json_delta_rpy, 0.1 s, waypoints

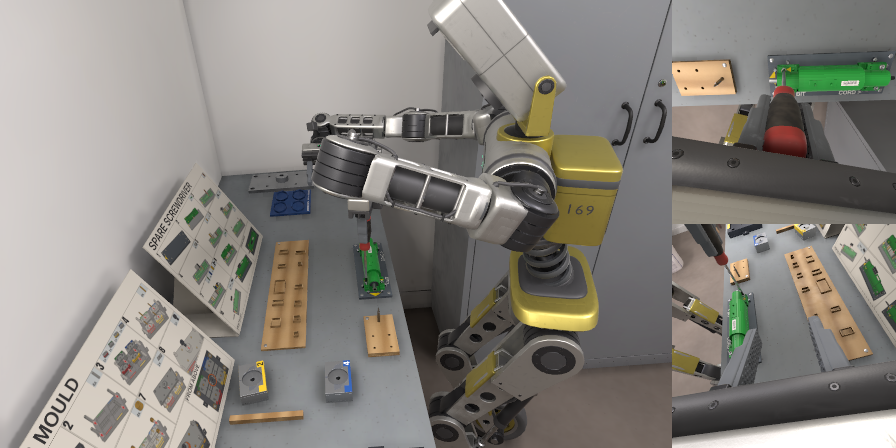R 544 -189 192, -21 86 -47, 97 24 0, 50. L 360 37 177, 0 0 -100, 6 -100 0, 29. Base. Camera 128 903 758, 28 -81 -52, -96 -29 -7

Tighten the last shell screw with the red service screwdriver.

{"right": {"position": {"x": -0.2, "y": 0.6, "z": 0.1}}, "left": {"position": {"x": -0.5, "y": 0.3, "z": -3.0}, "rotation": {"roll": -0.1, "pitch": 0.0, "yaw": -51.8}, "grip": 0.20}}
